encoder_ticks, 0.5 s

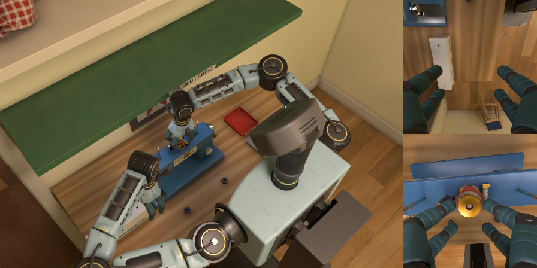R joints 101 13 -106 86 98 -76 166, 485 4 243, 8 1 -100, -9 -100 -1, 35, tips 18 -26 131, 19 26 131, -19 25 131, -19 -25 131. L joints 111 75 -103 138 -83 95 -118, 333 257 297, 0 8 -100, -100 0 0, 72, tips 19 44 131, 19 -44 131, -19 -45 131, -19 44 131. Torso joints 769. Base. Camera -141 444 1349, 44 -38 -81, -65 -76 0
3198,2196,845,3028,3160,1185,3941,35,18,-26,131,19,26,131,-19,25,131,-19,-25,131,3310,2900,881,3616,1102,3132,706,72,19,44,131,19,-44,131,-19,-45,131,-19,44,131,769,0,0,2048

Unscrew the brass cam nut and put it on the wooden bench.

3197,2195,847,3025,3159,1180,3896,11,18,-17,131,19,17,131,-19,17,131,-19,-17,131,3310,2900,881,3616,1102,3131,706,72,19,44,131,19,-44,131,-19,-45,131,-19,44,131,769,0,0,2048
